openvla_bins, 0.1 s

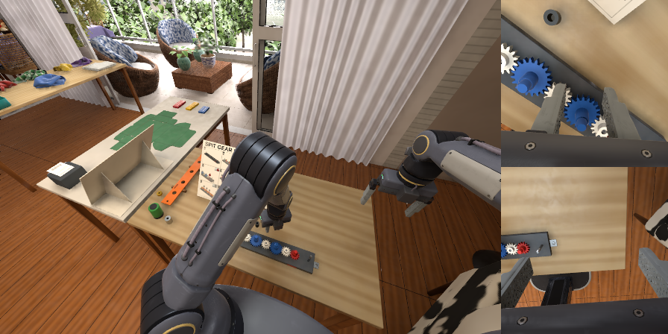R 401 115 558, 0 71 71, 94 25 -24, 110. L 92 250 775, -1 68 73, 97 -16 16, 38. Base. Camera 1598, 0 -71 -71

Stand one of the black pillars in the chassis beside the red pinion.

128 128 128 128 128 128 255 117 123 137 126 143 143 87 128 128 128
